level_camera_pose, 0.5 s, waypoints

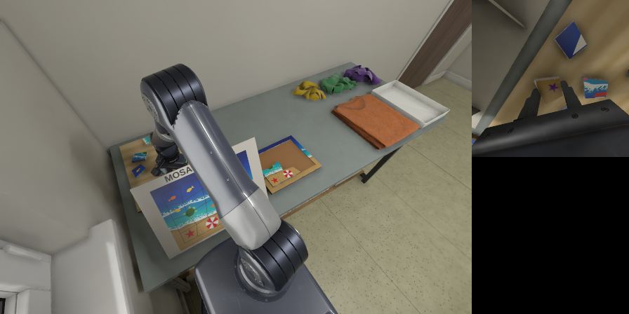R -241 737 468, 0 100 0, -99 0 12, 44. Base. Head -29 53. Camera 1590, 0 80 61, 100 0 0
R440684367500600500401500512044 B500500500 E500500

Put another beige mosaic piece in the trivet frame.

R462682392500600500444500583039
